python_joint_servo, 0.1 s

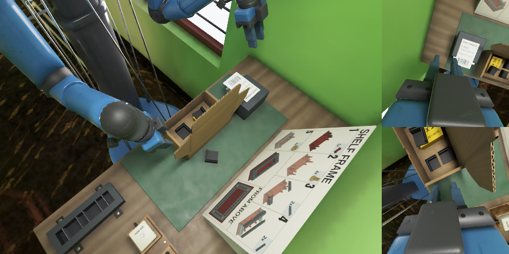R joints -9 -2 119 21 -108 -57, 416 -87 125, 7 35 -93, 96 -27 -3, 30. L joints 21 -7 142 0 -110 -15, 394 338 219, 40 15 -90, 13 -99 -11, 30. Torso joints 772. Base. Camera 650 -206 730, -31 30 -90, 69 72 1
right.servo_j([-0.155, -0.034, 2.075, 0.361, -1.888, -1.001])
right.gripper.move(0.030)
left.servo_j([0.375, -0.123, 2.482, 0.005, -1.920, -0.260])
left.gripper.move(0.030)
torso.move(0.772)
base.move(0.000, 0.000, 0.000)

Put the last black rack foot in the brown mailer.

right.servo_j([-0.033, 0.064, 1.942, 0.378, -1.918, -1.067])
left.servo_j([0.373, -0.123, 2.482, 0.003, -1.920, -0.259])
